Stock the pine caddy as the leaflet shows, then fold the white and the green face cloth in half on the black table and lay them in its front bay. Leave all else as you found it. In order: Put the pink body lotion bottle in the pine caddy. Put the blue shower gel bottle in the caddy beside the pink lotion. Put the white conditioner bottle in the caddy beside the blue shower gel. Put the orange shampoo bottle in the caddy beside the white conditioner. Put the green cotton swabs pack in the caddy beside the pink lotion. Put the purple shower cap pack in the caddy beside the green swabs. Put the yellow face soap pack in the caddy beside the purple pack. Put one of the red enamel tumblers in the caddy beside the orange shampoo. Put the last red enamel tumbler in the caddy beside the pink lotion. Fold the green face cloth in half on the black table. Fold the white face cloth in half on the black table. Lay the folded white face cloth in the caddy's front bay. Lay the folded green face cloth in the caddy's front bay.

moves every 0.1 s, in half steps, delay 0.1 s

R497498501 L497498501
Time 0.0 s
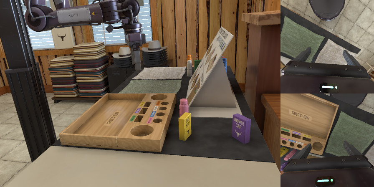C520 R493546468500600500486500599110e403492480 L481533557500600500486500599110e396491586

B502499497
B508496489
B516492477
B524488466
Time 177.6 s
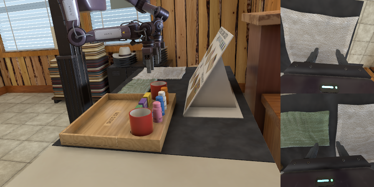C520 R509569543500600499525501597060e420515535 L523569597499600500525500597059e505480665

B499528500
B500519500
B500509500
hold
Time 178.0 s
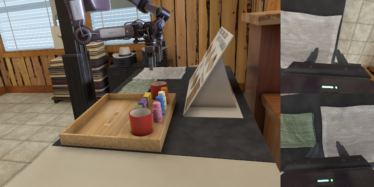C520 R512569556500600499525501597060e423515548 L526569610499600500525500597059e508480678

hold
hold
hold
hold
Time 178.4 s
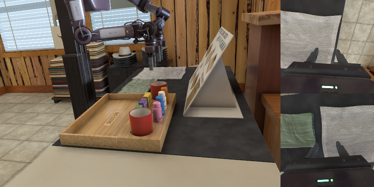C520 R512569556500600500525500597060e424515549 L526569610500600500525500597059e508480679

hold
hold
hold
R506500496 L508500497
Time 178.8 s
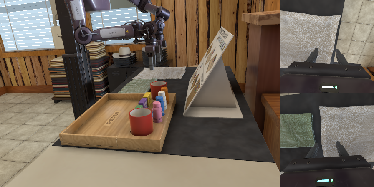C520 R512569556500600500525500597060e424515549 L526569611500600500525500597059e508480679

R517504494500500500495 L517504494500500500496
R531506493 L531506493
R543508489500500500491 L543508489500500500491
R555512485 L555512485
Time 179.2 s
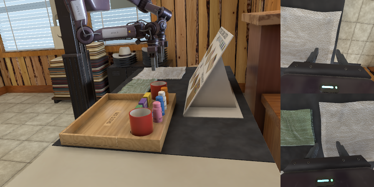C520 R517571555500600500525500597056e430515551 L532571609499600500525500597059e510480675

R567516483501500498494 L567516483501500498488
R577516479 L576516481
R580516478500500500495 L581516480498500499495
R575516480 L576516481
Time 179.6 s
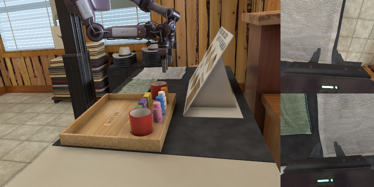C520 R533575551500600500526500597040e447510554 L548575605499600500525500597040e512478662

R565514483501500498497 L567516483501502498497
R551510486 L553512486
R539506488 L540506490
R526504493 L526502495
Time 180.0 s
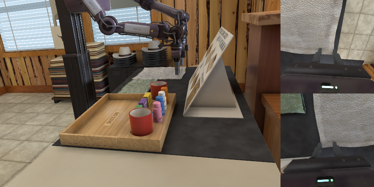C520 R546578547500600501526500597037e458505555 L561578602499600500526500596037e512476648

R515502495 L513500499
R505500498 L503498503
hold
hold
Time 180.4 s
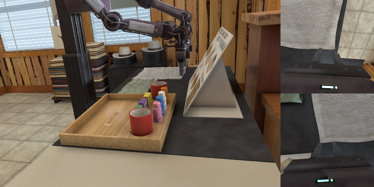C520 R551579546500600501525500597037e463501554 L566579601500600500526500596037e509474634

hold
hold
L492496503
R498502499 L492498503
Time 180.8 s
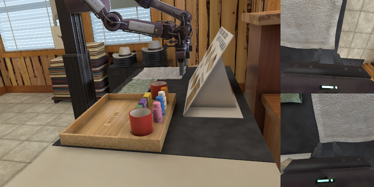C520 R551579546500600500526500597037e463501554 L566579601500600500526500597037e509474633

R498510499e511506500 L492508503e498512495
R498516499e509516499 L490516503e501522503
R497516501e507514498 L492512503e502518501
R497504501 Le501506498
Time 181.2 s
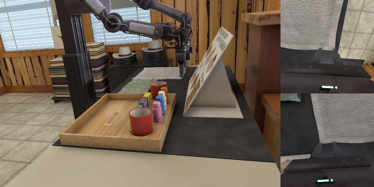C520 R551582546500600501526499597037e464503554 L566582601500600500526500597037e509477633

L492494503500500500497
L490494505500500500509
hold
hold
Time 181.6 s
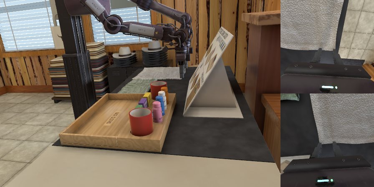C520 R551582546500600500526500597037e463505554 L566583601500600500526500597037e509477632

L492496503
hold
hold
hold
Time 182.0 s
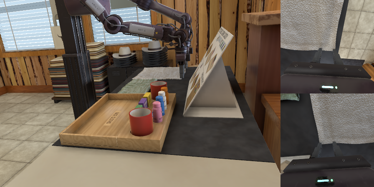C520 R551582546500600500526500597037e463505554 L566583601500600500526500597036e508477632

R493498502 L489494506e509504527
R489500500 L486494507e513506548
R489502500 L487498512e508504535
R491502501 L488500508e498502510
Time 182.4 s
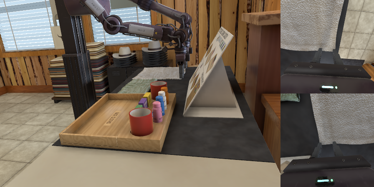C520 R550583546500600501526499597037e463505554 L565583601500600500526500597036e510478638

R494502500500500500497 L490500503e494500493
R496504499500500500496 L493502502e491498484
R497504501500500500509 Le492498482
hold
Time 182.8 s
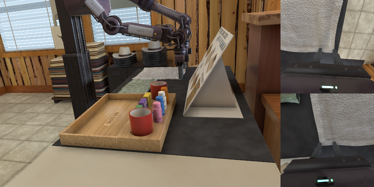C520 R549583546500600500525499597037e462506555 L565583602500600500526500597036e511479640

R496502499500500500490
R496502499500500500503
hold
hold
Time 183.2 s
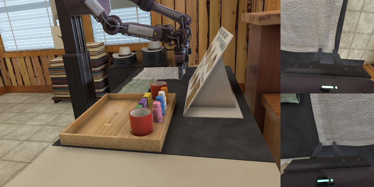C520 R549583547500600501525499597028e462505555 L565583602500600500526500597036e510479638

hold
hold
hold
hold
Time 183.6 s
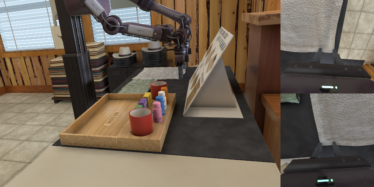C520 R549583546500600501526499597036e462505555 L565583602500600500526500597036e510479638

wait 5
R496502500500500500493 L493498502499500497493
R497502501
L494500500500500500500
R497500501500500500504 L494500500500500500504
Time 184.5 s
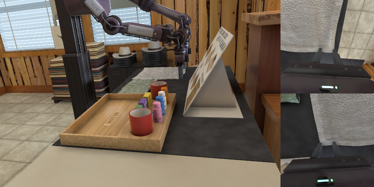C520 R549583546500600501526499597036e462505555 L565583602501600500526500597036e511479640

L494498500500500500500
hold
R497502501498500499494 L494498504500500500494
R497502503 L493498502
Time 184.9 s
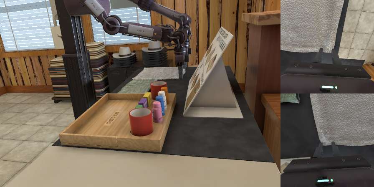C520 R549583547500600501526499597030e462505555 L564583601500600500526500597030e510479639

R498500506500500500490 L494500500500500500490
R499502508 L493500497500500500490
R499502508500500500490 L493498497501498498490
R499500508 L493498497
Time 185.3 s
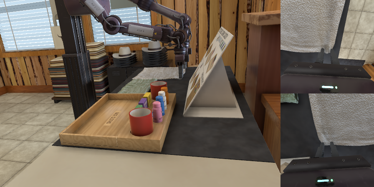C520 R549583547500600500526500597020e463505555 L564583601500600500526500597020e510479638

R499502508500500500493 L494500500500500500494
R500502511500500500493 L493498497500502500494
R499500508500500500495 L493498497
R499502508 L493500497
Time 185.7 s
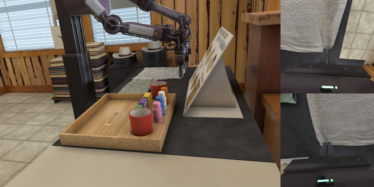C520 R550583549500600500526500597004e463505555 L564583599500600500526500597005e510479637

R497502507 L493498497e491494464
Le491494468
R497502503 Le495498485
Le500502496
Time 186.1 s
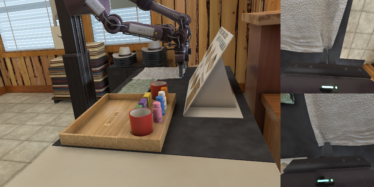C520 R550583550500600500526500597000e463504556 L564583599500600500526500597005e509478633

Le498504495
Le497504492
Le497504492
Le497504492
Le497504492
Le497504492
Le497504492
Le497504492
R497500501 Le497504492
R497496501 Le497504492
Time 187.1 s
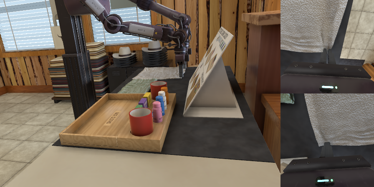C520 R550583550500600500526500597000e463504556 L564583599500600500526500596005e509478634

R497492503500500500511 Le497504492
R497490503 Le497504492
R497488501500500500540 Le497504492
R497492501500500500540 Le495504491
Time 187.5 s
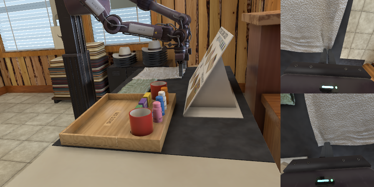C520 R550582550500600500526500597006e463505556 L564583599500600500526500596005e509478634

R497498501500500500536 Le495504491
R497498503 Le495504491
Le495504491
R496498500 Le495504491
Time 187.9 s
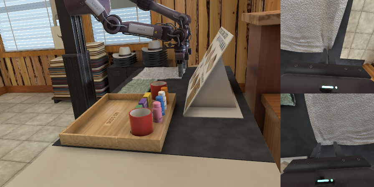C520 R550581551500600500526500597042e463505556 L564583599500600500526500596005e509478634

Le495504491
Le495504491
R498500499 Le495504491
R498506499 Le495504491
R498508499 Le495504491
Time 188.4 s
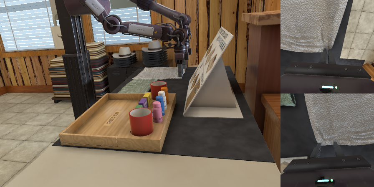C520 R550582551500600500526500597042e462505556 L564583599500600500526500596005e509478634

R497510501 Le495504491
R498506499 Le495504491
R498504499 Le495504491
Le497504492
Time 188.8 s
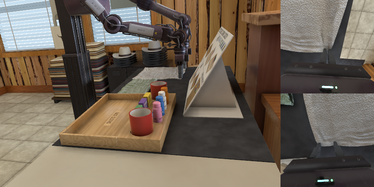C520 R550583551500600500526500597042e463504556 L564583599500600500526500597005e509478634

Le497504492
Le497504492
Le497504492
Le497504492
R498502499501500498494 Le497504492
R497502501 Le497504492
Le497504492
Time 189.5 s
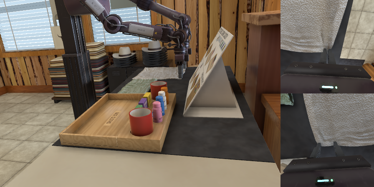C520 R550583551500600500526500597042e463504556 L564583599500600500526500597005e509478634

Le497504492
Le497504492
Le497504492
R497504501500500500495 Le497504492
Le497504492
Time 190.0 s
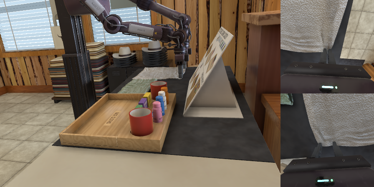C520 R550583551500600500525500597032e463504556 L564583599500600500526500597005e509478634

R497502503500500500494 Le497504492
R499504504 Le497504492
R499504504500502500495 Le497504492
R498502506 Le497504492
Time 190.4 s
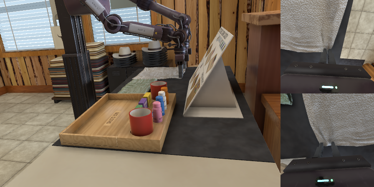C520 R550583551500600500525500597023e463504556 L564583599500600500526500596005e509478634

R498502506500500500494 Le497504492
R498504506e503500497 Le497504492
R496504505500500500495e502500494 Le497504492
R496504505e504498500 Le497504492
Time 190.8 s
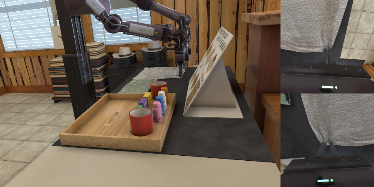C520 R551583552500600500526500597013e464504556 L564583599500600500526500596005e509478634

R496504505500500500494e506498500 Le497504492
R497502507500500500494e506498500 Le497504492
R497504503e507498498 Le497504492
R496504505e505498498 Le497504492
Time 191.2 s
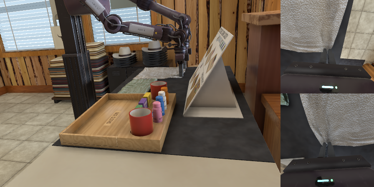C520 R551583553500600500526500597005e463504556 L564583599500600500526500596005e509478634

Re505498498 Le497504492
R497504503502500501490 Le497504492
Le497504492
Le497504492
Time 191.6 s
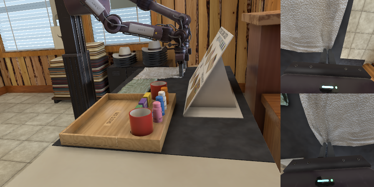C520 R551583554500600500526500597004e463504556 L564583598500600500526500596005e509478634

Le497504492
Le497504492
Le497504492
R497498503 L494494500e504502501
R495490502 L493486502e512504524
R493482502 L490478503e516500541
R493474502 L489472506e515496543
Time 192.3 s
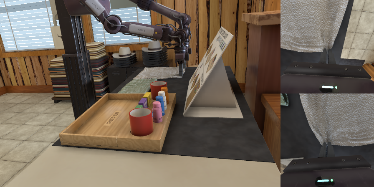C520 R551583554500600500526500597004e463505556 L563582598500600500526500596005e510478637

R490470503498500495500 L487468506500500496500e515496549
R486468503497500492500 L485466505497500492500
R484466502496500488500 L480462507496500488500
R481462503497500486500 L476460508497500486500
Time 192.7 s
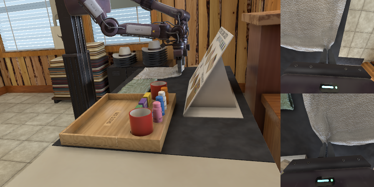C520 R549576554504600499526500597004e455510555 L561575599505600499526500597005e514478656

R476460506497500486500 L474460505495500485500
R473462504495500485500 L473462504495500485500
R470466505495500485500 L469466507497500486500
R467468506496500488500 L464470509496500488500
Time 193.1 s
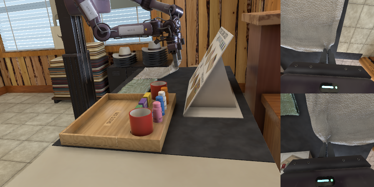C520 R544567556516599496526500597004e443515552 L556567601517599496526500597005e514477670

R465472508497500490500 L464472509497500490500
R464474509498500488500 L461474511497500490500
R461478511498500488500 L460478510498500488500e494496532
R459480512497500490500 L460482510498500488500e495494530
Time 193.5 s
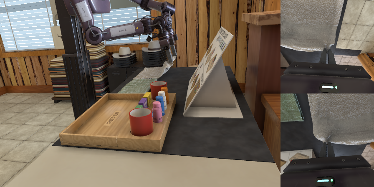C520 R537562558524597494526500597004e436517549 L549561603524597494526500597005e512477677

R458484509497500490500 L459484512497500490500
R458488509497500490500 L457488511497500490500
R457492511496500488500 L454492512497500490500
R455494510496500488500 L454494512497500490500
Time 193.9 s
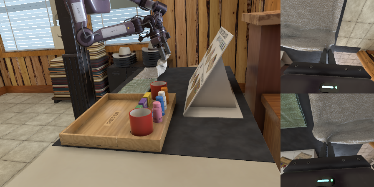C520 R528558560531595492526500597004e425518542 L540558605532594491526500597005e510477684

R455496510497500490500 L454496512498500488500
R454500512497500490500 L457500511498500488500
R456504513497500490500 L457504511497500490500
R457506511497500490500 L456506513497500490500
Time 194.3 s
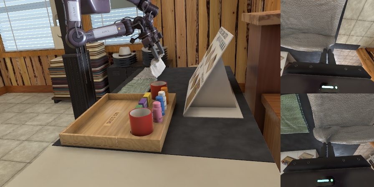C520 R517558563540591489526500597004e415516530 L529558608540591489526500597005e506479691

R457508511497500490500 L457508511497500490500e491500518
R457512511498500488500 L457512511498500488500
R459516512498500488500 L460516510498502488500
R461518512497500490500 L460520510495502490500
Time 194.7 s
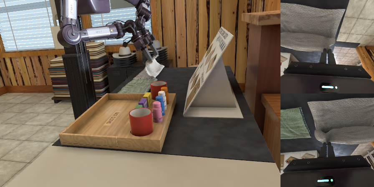C520 R508560565547587488526500597004e412512520 L520560610547587488526500597005e504479695

R463522511497500490500 L462520509495500490500
R464524509496500488500 L464524509498500488500
R465526508496500488500 L467526508498500488500
R470524505497500490500 L471524508495500490500
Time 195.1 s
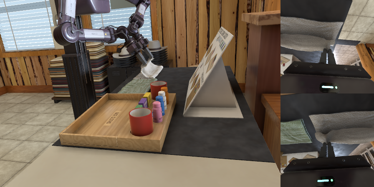C520 R500565568555583486526500597004e411510516 L512565613554583486526499597005e509473691

R476524506497500490500 L476524508495500490500
R481522505497500490500 L480522507497500490500
R483522506497500490500 L482522508499500491500
R485522505497500490500 L483524506499500491500e515502430
